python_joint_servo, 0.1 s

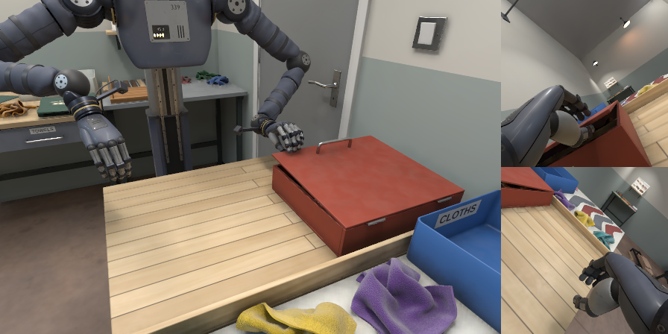R joints 24 64 -50 126 32 -52 47, 448 -209 958, 5 10 -99, 95 31 8, 27, tips 15 26 124, 21 68 126, 4 68 125, -12 69 122, -28 70 109. L joints 7 56 -70 108 -82 -70 127, 448 257 921, 85 1 -52, -52 -1 -85, 15, tips 15 -32 124, 21 -62 126, 4 -62 125, -12 -63 122, -28 -64 109. Torso joints 809. Base. Camera 1165 -195 1304, -81 37 -46, 41 91 1
right.servo_j([0.422, 1.115, -0.873, 2.208, 0.559, -0.903, 0.812])
right.gripper.move(0.027)
right.move_thumb(0.015, 0.026, 0.124)
right.move_index(0.021, 0.068, 0.126)
right.move_middle(0.004, 0.068, 0.125)
right.move_ring(-0.012, 0.069, 0.122)
right.move_little(-0.028, 0.070, 0.109)
left.servo_j([0.120, 0.986, -1.220, 1.883, -1.434, -1.230, 2.219])
left.gripper.move(0.015)
left.move_thumb(0.015, -0.032, 0.124)
left.move_index(0.021, -0.062, 0.126)
left.move_middle(0.004, -0.062, 0.125)
left.move_ring(-0.012, -0.063, 0.122)
left.move_little(-0.028, -0.064, 0.109)
torso.move(0.809)
base.move(0.000, 0.000, 0.000)

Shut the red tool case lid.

right.servo_j([0.421, 1.116, -0.873, 2.208, 0.558, -0.902, 0.813])
right.move_little(-0.027, 0.070, 0.110)
left.servo_j([0.112, 0.974, -1.225, 1.861, -1.460, -1.245, 2.236])
left.gripper.move(0.012)
left.move_thumb(0.015, -0.035, 0.123)
left.move_index(0.021, -0.062, 0.125)
left.move_middle(0.004, -0.062, 0.126)
left.move_ring(-0.012, -0.062, 0.122)
